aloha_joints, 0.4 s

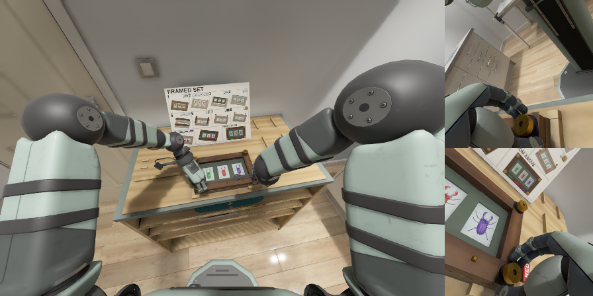R joints 141 -4 24 127 30 17 30, 464 -135 914, -1 0 -100, 98 -20 -1, 33, tips 12 16 105, 20 62 105, 6 62 105, -8 34 56. L joints 127 8 9 96 -28 -53 -109, 424 104 910, -2 0 -100, 65 76 -1, 34, tips 13 -16 105, 20 -62 105, 6 -63 105, -8 -34 55. Torso joints 717. Base. Head 0 47. Camera 133 1 1450, 68 0 -73, 0 -100 0
[2.216, 0.134, 0.162, 1.675, -0.483, -0.930, -1.897, 0.42, 0.013, -0.016, 0.105, 0.020, -0.062, 0.105, 0.006, -0.063, 0.105, -0.008, -0.034, 0.055, 2.456, -0.065, 0.413, 2.215, 0.532, 0.301, 0.519, 0.41, 0.012, 0.016, 0.105, 0.020, 0.062, 0.105, 0.006, 0.062, 0.105, -0.008, 0.034, 0.056, 0.717, 0.000, 0.000, 0.000, 0.000, 0.822]

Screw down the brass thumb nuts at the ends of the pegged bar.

[2.310, 0.265, 0.170, 1.910, -0.375, -0.536, -1.606, 0.38, 0.013, -0.017, 0.105, 0.019, -0.061, 0.105, 0.006, -0.060, 0.105, -0.008, -0.034, 0.055, 2.455, -0.063, 0.412, 2.213, 0.531, 0.300, 0.516, 0.42, 0.012, 0.015, 0.104, 0.020, 0.062, 0.105, 0.006, 0.062, 0.105, -0.008, 0.034, 0.055, 0.717, 0.000, 0.000, -0.001, 0.000, 0.822]
